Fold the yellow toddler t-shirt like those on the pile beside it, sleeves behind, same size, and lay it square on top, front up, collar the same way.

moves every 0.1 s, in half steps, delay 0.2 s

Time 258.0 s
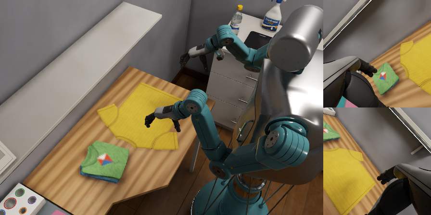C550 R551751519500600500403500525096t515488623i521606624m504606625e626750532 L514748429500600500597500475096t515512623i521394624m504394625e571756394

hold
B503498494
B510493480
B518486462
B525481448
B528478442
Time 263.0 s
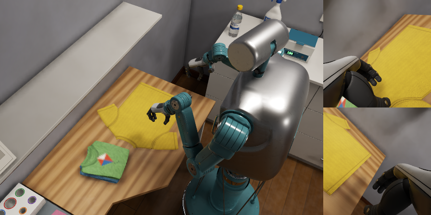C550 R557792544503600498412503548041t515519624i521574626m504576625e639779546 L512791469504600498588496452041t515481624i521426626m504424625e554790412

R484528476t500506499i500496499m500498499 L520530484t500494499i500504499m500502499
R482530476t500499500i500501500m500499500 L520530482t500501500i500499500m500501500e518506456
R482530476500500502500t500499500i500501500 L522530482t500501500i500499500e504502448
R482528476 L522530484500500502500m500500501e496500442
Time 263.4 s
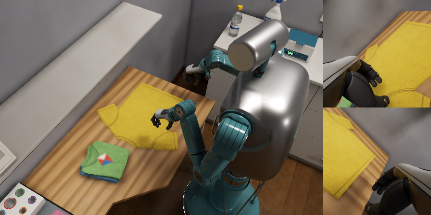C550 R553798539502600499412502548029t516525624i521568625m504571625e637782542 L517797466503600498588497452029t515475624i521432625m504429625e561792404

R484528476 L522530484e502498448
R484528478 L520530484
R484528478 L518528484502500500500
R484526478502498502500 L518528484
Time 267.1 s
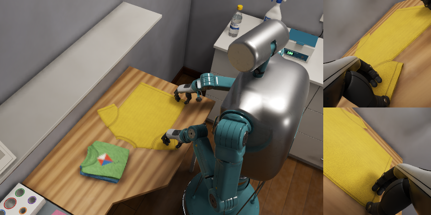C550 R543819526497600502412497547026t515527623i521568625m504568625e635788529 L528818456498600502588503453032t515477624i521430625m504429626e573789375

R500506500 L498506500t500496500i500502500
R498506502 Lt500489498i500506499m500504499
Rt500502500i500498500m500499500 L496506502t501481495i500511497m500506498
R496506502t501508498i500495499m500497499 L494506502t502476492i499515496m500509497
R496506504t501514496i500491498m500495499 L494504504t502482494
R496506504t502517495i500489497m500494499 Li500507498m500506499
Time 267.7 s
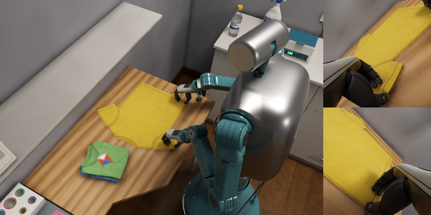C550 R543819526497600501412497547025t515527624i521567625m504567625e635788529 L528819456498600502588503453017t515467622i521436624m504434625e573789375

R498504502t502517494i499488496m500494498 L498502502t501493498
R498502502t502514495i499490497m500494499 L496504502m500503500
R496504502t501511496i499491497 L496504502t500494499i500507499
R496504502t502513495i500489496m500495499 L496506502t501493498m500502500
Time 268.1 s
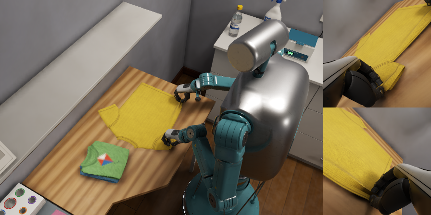C550 R542819526498600502412497547002t516542620i521557623m504561623e635788529 L527819456497600502588503453000t516457620i521442623m504441623e572789376

R496506502 L496506502i499508498m500503500
R496506502t502515494i500487496m500495499 L496506502t501489496i499509497m500504499
R496506502t502521490i499483493m500493497 L494506502t502479490i499516493m500507497
R496506504t502523489i499482493m501493497 Lt503477489i499517493m500507497
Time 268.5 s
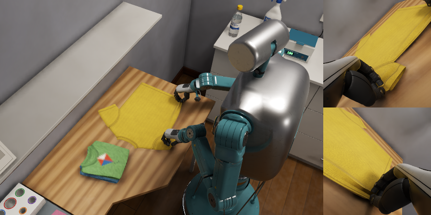C550 R541819527497600502412497547000t517543621i521557623m504557623e634788529 L527819457497600502588504452000t516458621i521443624m504443623e572789376

R496506502i498482492m501492497 L494506502t503477488i499518492
R496506502t503524488 Lt503476488m501506498
Rt503525488i496483492m500491497 Li499519492
L498506500t503476488
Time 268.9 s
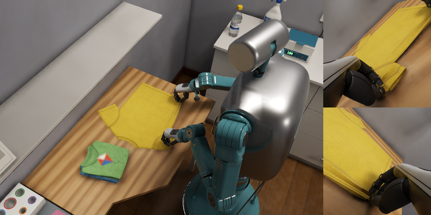C550 R541819527497600502412497547000t516543621i523554624m505556623e633788529 L526819457497600502588504452000t516457621i521443624m504447622e571790377

Ri499481491 Lt503476487m500507497
Rt504525487i494485493m500490496 L500506500t502476488i492514494
Rt505525487i495485493
Rm501490496 Li493515493m500508497
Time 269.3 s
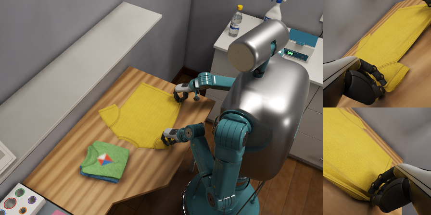C550 R540819527497600502412497547000t514544621i525551623m504556624e633788529 L525819457497600502588504452000t517455621i529448623m505447623e571790377

Lt505476487i496518491
Ri499483492 Lt505476487i497519491
hold
Rt508526487i500483491m501489495 Lm502509496
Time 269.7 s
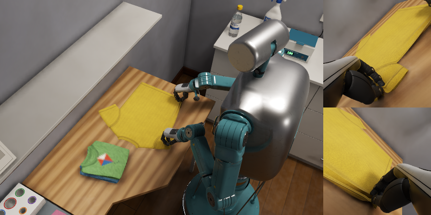C550 R540819527497600502412497547000t511544621i520552623m503556624e633788529 L526819458497600503588504452000t514454621i523445624m503447624e571790377

Ri499483491 Li499520491
hold
R500502502500500496500 L498494498496500496500
R500496502498500494500 L496476502496500492500t505475487
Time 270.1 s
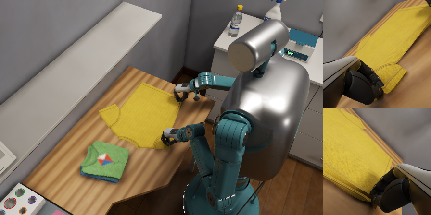C550 R540819527497600502412497547000t512544622i521551624m503556624e633788529 L525819458497600503588504452000t513454621i521445624m503446624e571790377

R498490502496500492500 L490462506496500492500m501510495
R496486502496500492500 L488458508496500494500
R494484502496500494500 L484458508494500494500i495519491m500511495
R494486504496500494500t507526486 L480460510496500492500
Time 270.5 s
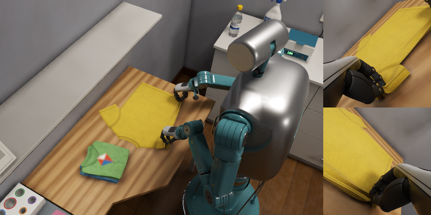C550 R540818527501600500412500547000t512544622i522551624m503556625e631789530 L525815458501600500588499452000t515454621i525446624m505446625e569791381

R494486504496500492500 L476464514496500492500t505475486e448502540
R492488504496500492500 L474466516496500492500i497521490e434496535
R490490504496500492500 L470470516494500492500t506474486e438494538
R490490506496500494500 L468472516496500492500e440490536
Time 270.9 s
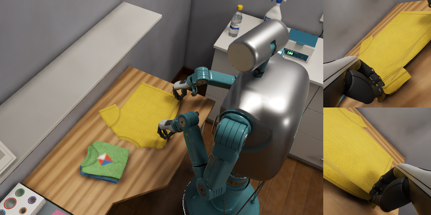C550 R539815528506600498412506547000t512544622i522551624m503556625e626788531 L521806460506600497588493452000t513454621i522446625m503446625e561792390

R490490506496500494500 L464474520496500494500m502511494e436486532
R490490506496500494500 L462478520496500494500e432480525
R490494506496500492500 L460482520496500492500e436478524
R488494506496502492500 L460486520496500492500e448478526
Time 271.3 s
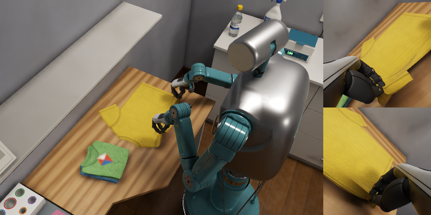C550 R537813529510599495413512547000t512544622i522551624m503556625e621788532 L514800463511599494587487453000t513454622i523446625m504446625e548790397

R488494506496500492500 L458490522496500494500e452478524
R488496508496500492500 L458492524496500494500e452474520
R488498508496500494500 L458496524496500494500e458476520
R488500506496500494500 L458502524498500492500e468480522
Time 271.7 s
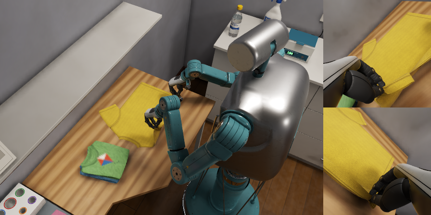C550 R535811530516598492414518547000t512544622i522551624m503556625e615787533 L506797468516598491586481453000t514454622i523446625m505446625e536785403

R488502506496500494500 L458506522498500492500e468480518
R490502506496500494500 L460508520498500494500e464476512
R494500504498500496500 L474506512e474482504
R498500502
